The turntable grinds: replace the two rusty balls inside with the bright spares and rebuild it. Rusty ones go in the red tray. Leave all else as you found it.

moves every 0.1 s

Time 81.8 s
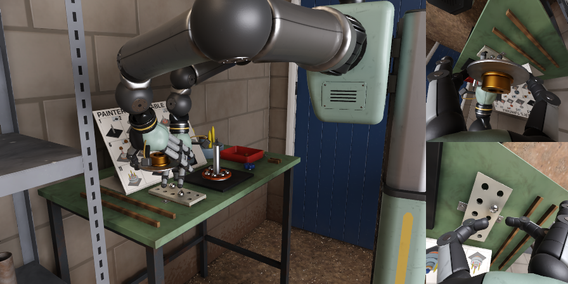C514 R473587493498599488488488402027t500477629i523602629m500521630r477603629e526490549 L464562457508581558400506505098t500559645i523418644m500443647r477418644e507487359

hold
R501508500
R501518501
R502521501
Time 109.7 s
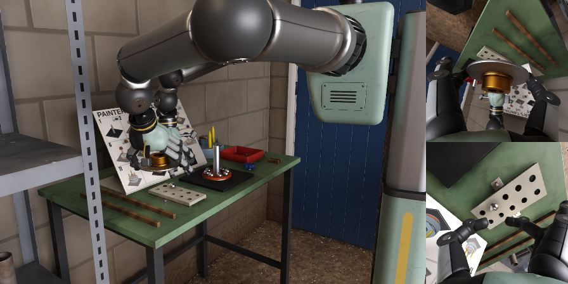C514 R464586511504599488539488409027t500476629i523603629m500521630r477599632e526488549 L464562457508581558400506505098t500559645i523418644m500443647r477418644e507487359

hold
hold
hold
R503509501
R504519501
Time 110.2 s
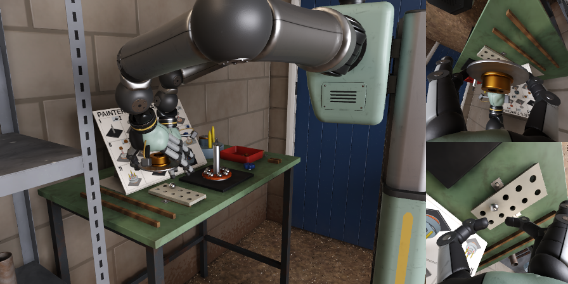C514 R464586511504599488539488409027t500476629i523603629m500521630r477599632e526489549 L464562457508581558400506505098t500559645i523418644m500443647r477418644e507487359

R503523500
R502521501
R502518501
R502512501
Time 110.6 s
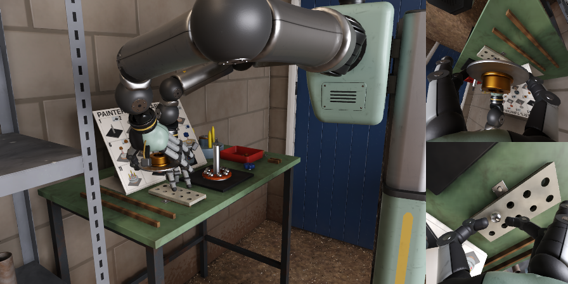C514 R465597511504599488539488409027t500476629i523603629m500521630r477599632e526495547 L463562457508581558400506505098t500559645i523418644m500443647r477418644e507487359

R502506500
R502501500
hold
hold
Rt500504499m500497500
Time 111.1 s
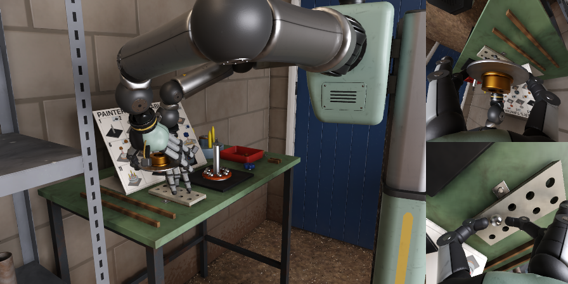C514 R465599511504599488539488409027t500476629i523603629m500521630r477599632e526497546 L464562457508581558400506505098t500559645i523418644m500443647r477418644e507487359

Rt500506499m500495500
hold
Rt500504500m500495500
Rm500495500
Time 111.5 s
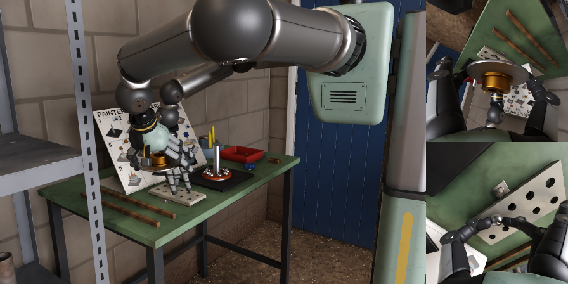C514 R465599511504599488539488409017t500481629i523603629m500516631r477599632e526497546 L464562457508581558400506505098t500559645i523418644m500443647r477418644e507487359

Rt500497500m500498500
Rt500502498i500498502m500494497r500502498
Rt500507496i500495504m500488493r500499501
Rt500511494i500494505m500484490r500496503
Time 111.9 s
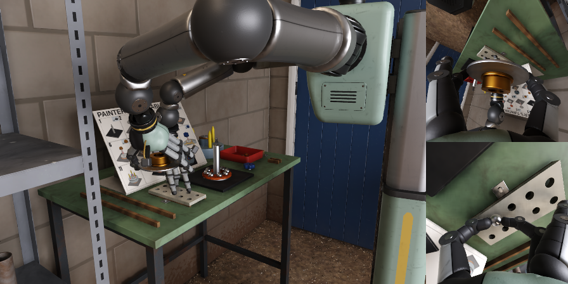C514 R465599511504599488539488409016t500481629i523599632m500514630r477598633e526497546 L464562457508581558400506505098t500559645i523418644m500443647r477418644e507487359

Ri500494505r500494505
Rt500512494i500494505m500482490r500494505
Ri500494505r500493505
Ri500493505r500496503
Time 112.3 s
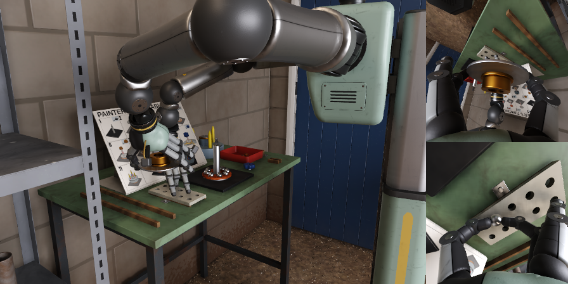C514 R465599511504599488539488409015t500481629i523593638m500515631r477589640e526497546 L464562457508581558400506505098t500559645i523418644m500443647r477418644e507487359

Ri500496503r500498501
hold
hold
R502499501i500499501r500497502
R502497501r500495503
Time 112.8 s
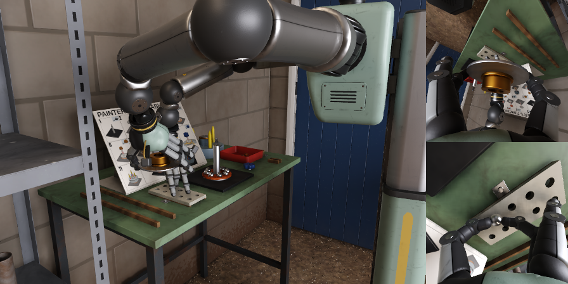C514 R465599511504599488539488409015t500482629i523589640m500515631r477588640e526497546 L464562457508581558400506505098t500559645i523418644m500443647r477418644e507487359

R502495501
R502494500m500482489r500498501
R502493500
R502494500r500499500
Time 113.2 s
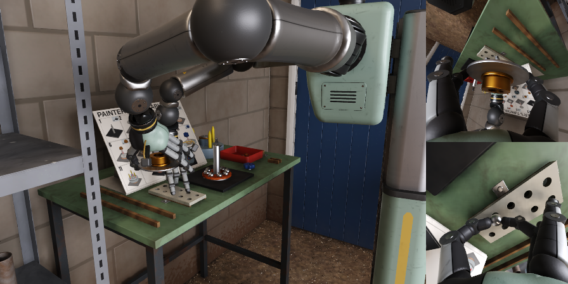C514 R465597511504599488539488409015t500482629i523589640m500515631r477584643e526495547 L464562457508581558400506505098t500559645i523418644m500443647r477418644e507487359

R502495501
Rr500498501
Rr500497502
hold
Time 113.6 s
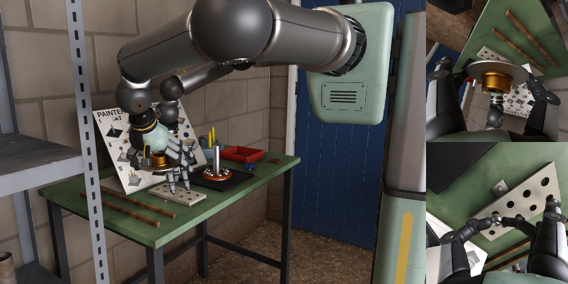C514 R465596511504599488539488409015t500482629i523589640m500515631r477583643e526495547 L464562457508581558400506505098t500559645i523418644m500443647r477418644e507487359

hold
R504488502500499500500r500500499
R507477506499496500500
R513469515496488501500
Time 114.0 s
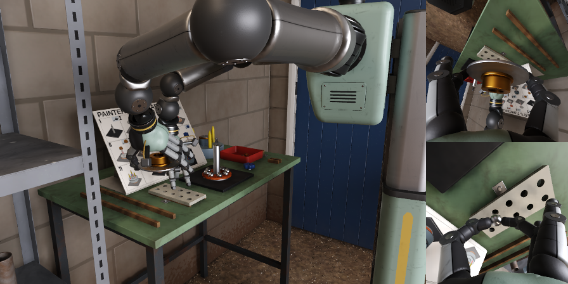C514 R466592512504599488541487410015t500482629i523589640m500515631r477580644e526491550 L463562457508581558400506505098t500559645i523418644m500443647r477418644e507487359

R520466524494480501500r500497501
R524464530493475502500
R526464531492473502500
R526465531491473502500
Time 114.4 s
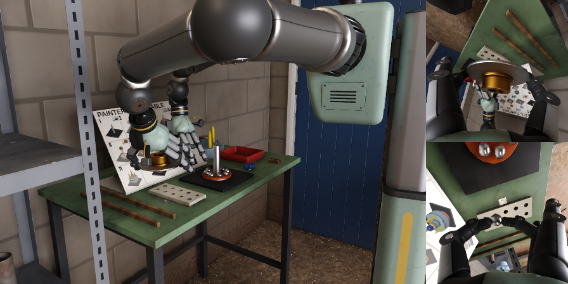C514 R475577523507598480570481431015t500482629i523589640m500515631r477578645e534479570 L464562457508581558400506505098t500559645i523418644m500443647r477418644e507487359

R526467531491473503500
R527473532491473504500e525477532
R527481533491473504500e524480527
R527495533490473505500
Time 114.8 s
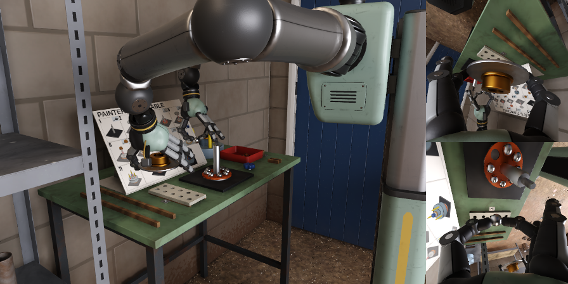C514 R486565537511595471592480467015t500482629i523589640m500515631r477577645e545469585 L464562457508581558400506505098t500559645i523418644m500443647r477418644e507487359

R526510532490474506500
R523527528491477506500
R519538522492481505500
R516542518494484504500
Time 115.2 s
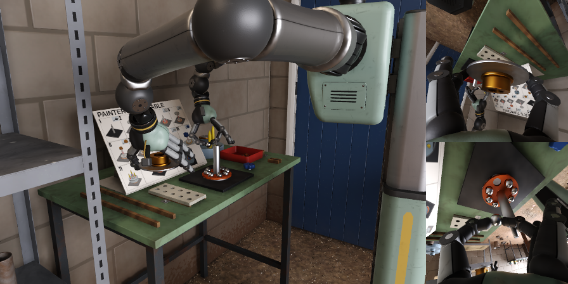C514 R496576549514592463599486503015t500482629i523589640m500515631r477577645e552473594 L464562457508581558400506505098t500559645i523418644m500443647r477418644e507487359

R514539516495487504500e501529508
R511530512496491504500
R508520509498494503500
R505510504e499509501
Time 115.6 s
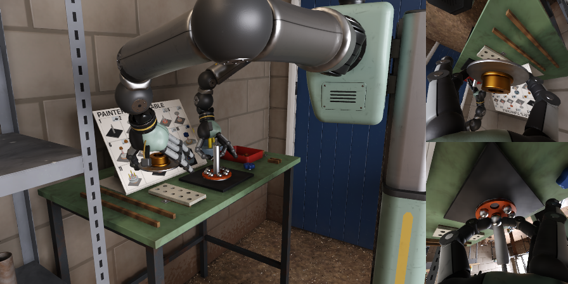C514 R500589554516590460598491519015t500482629i523589640m500515631r477577645e553482597 L464562457508581558400506505098t500559645i523418644m500443647r477418644e507487359

R503503501500499500500e498507499
hold
hold
hold
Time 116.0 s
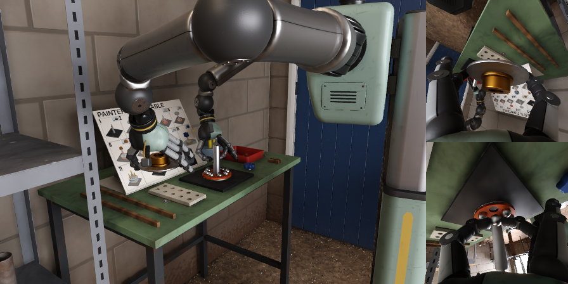C514 R500590554516590460598491520015t500482629i523589640m500515631r477577645e553483597 L463562457508581558400506505098t500559645i523418644m500443647r477418644e507487359

hold
R502504495500499501500
R501509491500498501500
R501510492
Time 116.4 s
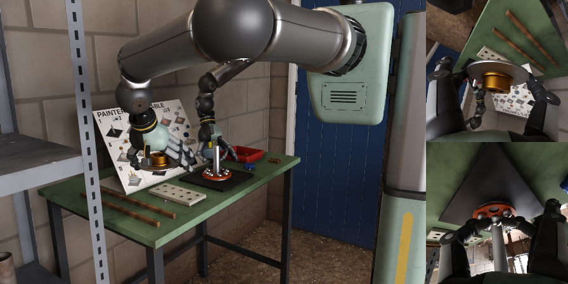C514 R500593552516590460597492521015t500482629i523589640m500515631r477577645e552485596 L464562457508581558400506505098t500559645i523418644m500443647r477418644e507487359

R501509496500499501500
R502508499
R502507500
R501504501
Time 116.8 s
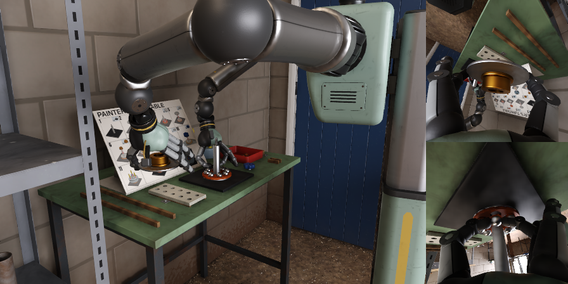C514 R500596551516590460597492522015t500482629i523589640m500515631r477577645e551487596 L464562457508581558400506505098t500559645i523418644m500443647r477418644e507487359

hold
hold
hold
hold
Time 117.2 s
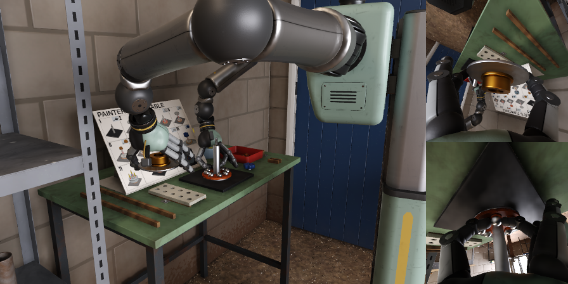C514 R500597551516590460597493522015t500482629i523589640m500515631r477577645e551487595 L464562457508581558400506505098t500559645i523418644m500443647r477418644e507487359

hold
R501499500
hold
hold
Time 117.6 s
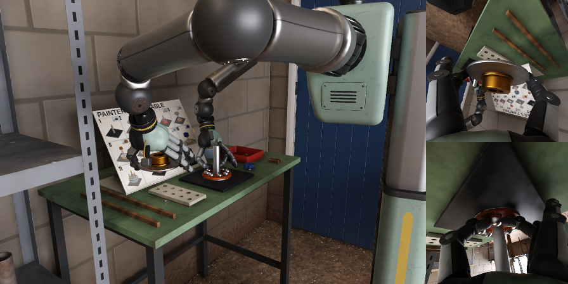C514 R500597551516590460597493522015t500482629i523589640m500515631r477577645e551487595 L464562457508581558400506505098t500559645i523418644m500443647r477418644e507487359

hold
Rt500507496m500488494
Rt500501499m500498499
Rt500499500m500501500
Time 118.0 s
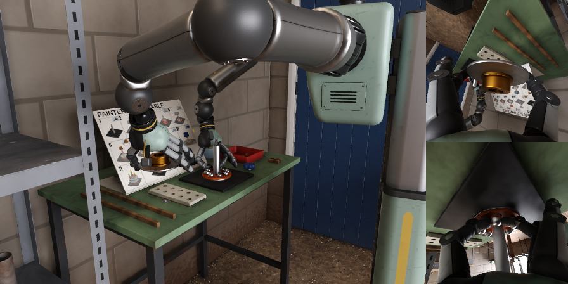C514 R500597551516590460597493522015t500481629i523589640m500515631r477577645e551487595 L464562457508581558400506505098t500559645i523418644m500443647r477418644e507487359

hold
Rt500498500i500502499m500503500r500503499
Rt500496500i500505496m500504500r500509495
hold
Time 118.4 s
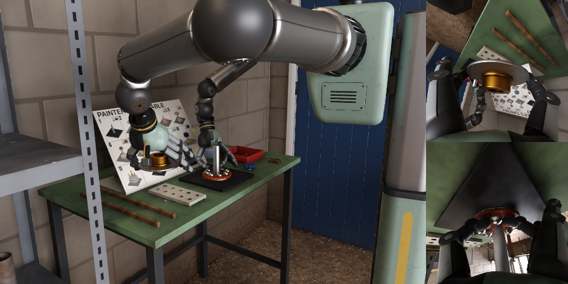C514 R500597551516590460597493522019t500480629i523590639m500517631r477581644e551487595 L464562457508581558400506505098t500559645i523418644m500443647r477418644e507487359

Rr500506497
Rt500498500
Rm500501500
R501497501
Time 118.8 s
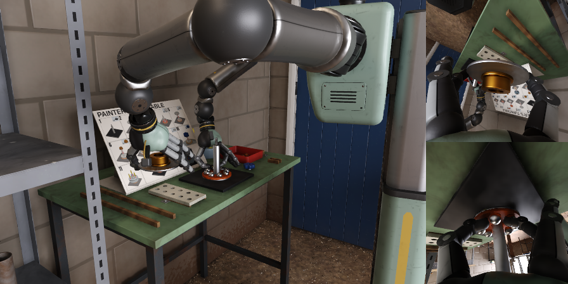C514 R500597551516590460597493522023t500478628i523589640m500519631r477587640e551487595 L464562457508581558400506505098t500559645i523418644m500443647r477418644e507487359

R500492503t500499501i500504497
R499486506t500500501r500505497
R499481508t500502500i500510493r500510493
R498477510r500512492
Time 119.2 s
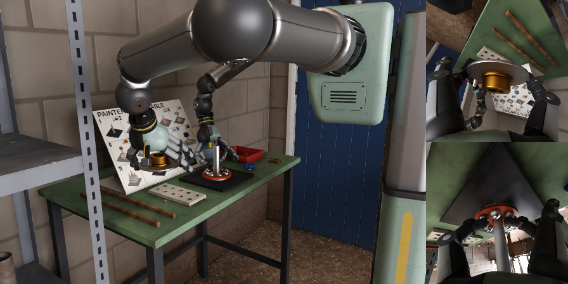C514 R499592553516590460597493522024t500477629i523590639m500519631r477591638e552484596 L464562457508581558400506505098t500559645i523418644m500443647r477418644e507487359

R496471513r500510493
R496471513i500504497r500506495
R497476510i500504497r500503497
R499484507i500504497r500502498
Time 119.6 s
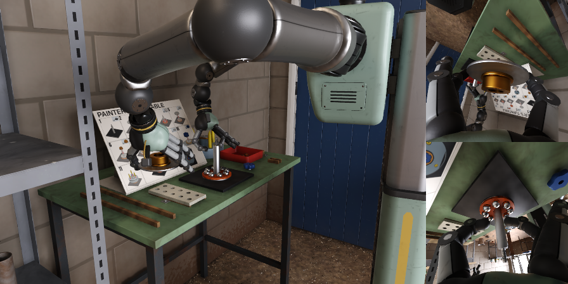C514 R497580558516590460597493522023t500479629i523597634m500519631r477600632e554477597 L464562457508581558400506505098t500559645i523418644m500443647r477418644e507487359

Ri500504496r500504496
R501498501i500504496r500504496
hold
hold
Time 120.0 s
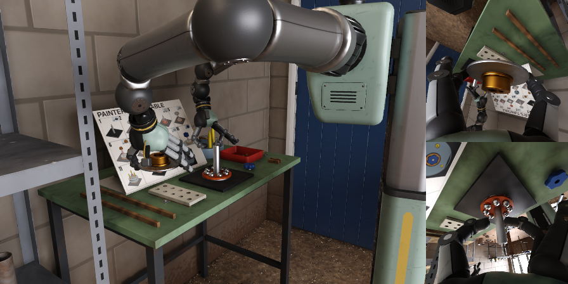C514 R496579559516590460597493522023t500479629i523601630m500519631r477600632e554476596 L464562457508581558400506505098t500559645i523418644m500443647r477418644e507487359

R505496510501502499500 L507497512500502500500
R509491521504505499500 L512496525499504501500
R512487532506508499500e515494512 L517495537499505501500
R514485541508509499500e518492513 L520494544499506500500
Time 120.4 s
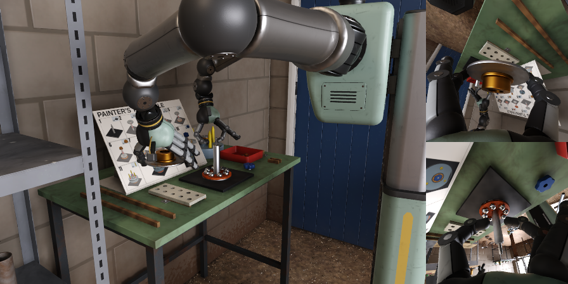C514 R498576565515592463598491517023t500479629i523602629m500519631r477599632e558474600 L466562464510582557401506509098t500559645i523418644m500443647r477418644e501485364

R514483546509511499500e519490512 L521494546499507500500
R512484547509512499500e517489509 L521495546499507501500
R508485547510512500500 L521495546500507501500
R504486548510512500500 L521494545500507500500
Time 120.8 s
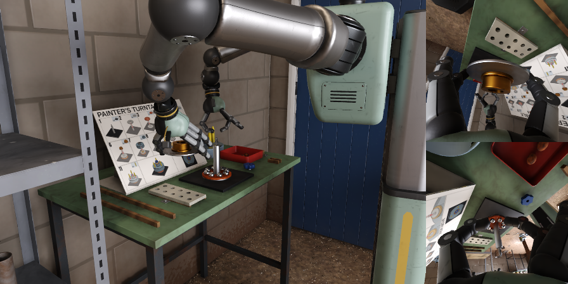C514 R503569588510596475599489496023t500479629i523602629m500519631r477599632e567469605 L476561487516583554402506520098t500559645i523418644m500443647r477418644e489480379

R499489549510513500500 L522495546500507500500
R493492549510514501500 L520495546500507501500
R486496547510514502500 L520495546500507500500e481491548
R481498545509513502500 L520494546500507500500
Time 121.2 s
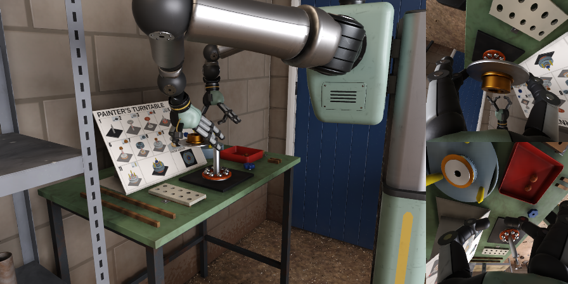C514 R500566609505599487596492474023t500479629i523602629m500519631r477599632e567468604 L486560507522583552405506531098t500559645i523418644m500443647r477418644e480477398

R480500542509512502500e477515489 L521495545500507500500
R481500537508511502500 L521495545501506500500
R485501527506508502500 L521495546501506500500
R490500517504505502500 L520495544501507500500
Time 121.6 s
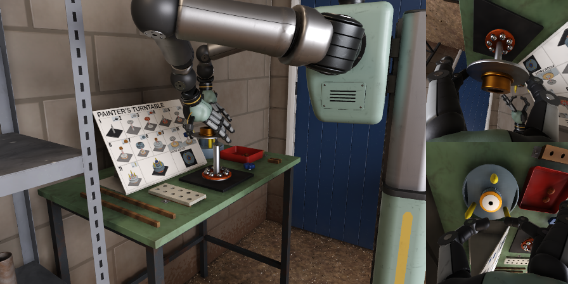C514 R492566625502600496591497460023t500479629i523602629m500519631r477599632e558473600 L494559525527583549408506539098t500559645i523418644m500443647r477418644e475475420

R496498508503503501500 L518498537501506500500
L514502530501504500500e501501537
L509510517500503500500e500505524
L504516506e499511513
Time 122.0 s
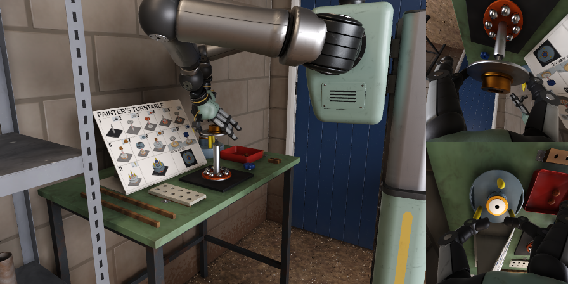C514 R490566629500600499590499456023t500479629i523602629m500519631r477599632e557474599 L501561542531583547412507547098t500559645i523418644m500443647r477418644e475476435

R501499498 L501519499e499513507
L499516498e499512504
L500508498e499506501
L501501498
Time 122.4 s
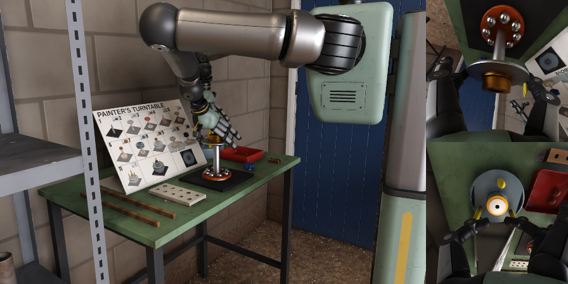C514 R490566629500600499590499456023t500479629i523602629m500519631r477599632e557474599 L501568542531583547412507547098t500559645i523418644m500443647r477418644e475481437

hold
hold
hold
hold
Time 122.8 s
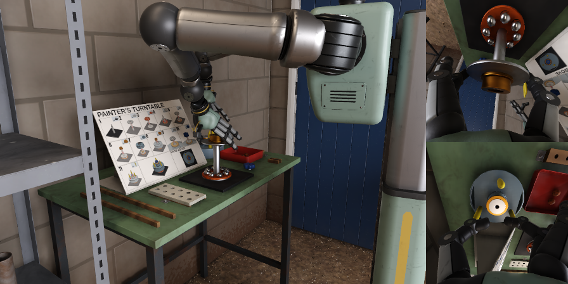C514 R490566629500600499590499456023t500479629i523602629m500519631r477599632e557474599 L501568542531583547412506547098t500559645i523418644m500443647r477418644e475481437

hold
R502499497 L500497498
R502499496 L500497497
hold
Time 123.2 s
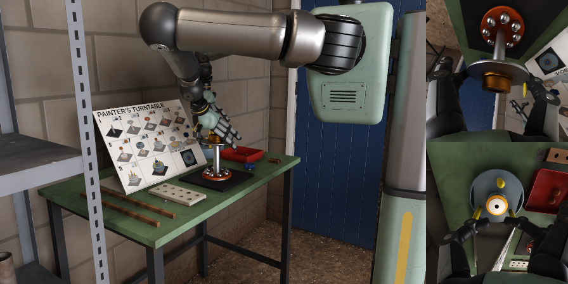C514 R490567628500600499590499456023t500479629i523602629m500519631r477599632e557474599 L501568542531583547412506547098t500559645i523418644m500443647r477418644e475481437

L500498498
hold
hold
Rt500499502i500499501m500501502r500501499
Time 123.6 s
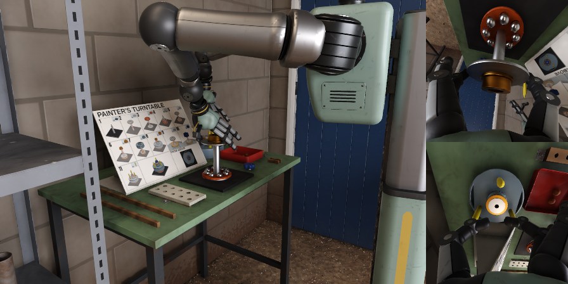C514 R490567628500600499590499456023t500479629i523602629m500519631r477599632e557474599 L501568542531583547412506547098t500559645i523418644m500443647r477418644e475481436

Rt500489511i500493506m500511510r500496504
Rt500472517i500483512m500531516r500490507
Rt500458515i500476515m500546513r500484510
Rt500460507i500479512m500541505r500480510
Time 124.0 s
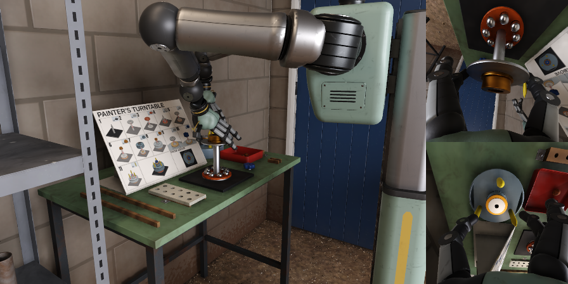C514 R490567628500600499590499456092t500448647i523583642m500557649r477586641e557474599 L501568542531583547412506547098t500559645i523418644m500443647r477418644e475481436

hold
Rt500483497m500510498
Ri500497501
hold
